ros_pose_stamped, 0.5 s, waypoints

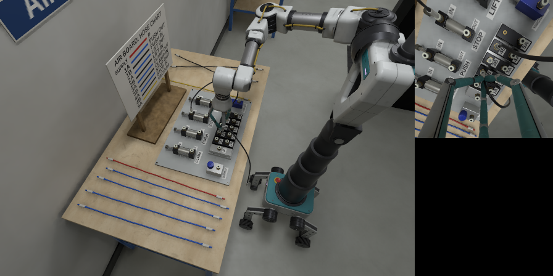R 479 41 955, 0 0 -100, -100 3 0, 4, tips 0 -7 200, 7 5 200, -8 5 201. Base. Camera 331 692 1841, 17 -53 -83, -95 -30 -1
pose: {position: {x: 0.4788, y: 0.0409, z: 0.9546}, orientation: {x: -0.697, y: 0.717, z: 0.000, w: 0.001}}
gripper: {position: 0.0036}
thumb: {thumb_x: 0.0000, thumb_y: -0.0068, thumb_z: 0.1996}
index: {index_x: 0.0067, index_y: 0.0046, index_z: 0.2001}
middle: {middle_x: -0.0084, middle_y: 0.0047, middle_z: 0.2007}
base: {forward: 0.0000, left: 0.0000, turn_left: 0.000}

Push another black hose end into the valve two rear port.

pose: {position: {x: 0.4852, y: 0.0366, z: 0.9484}, orientation: {x: -0.697, y: 0.717, z: 0.000, w: 0.001}}
gripper: {position: 0.0000}
thumb: {thumb_x: 0.0000, thumb_y: 0.0009, thumb_z: 0.1969}
index: {index_x: -0.0041, index_y: -0.0020, index_z: 0.1955}
middle: {middle_x: 0.0036, middle_y: -0.0022, middle_z: 0.1955}
base: {forward: 0.0000, left: -0.0004, turn_left: 0.000}
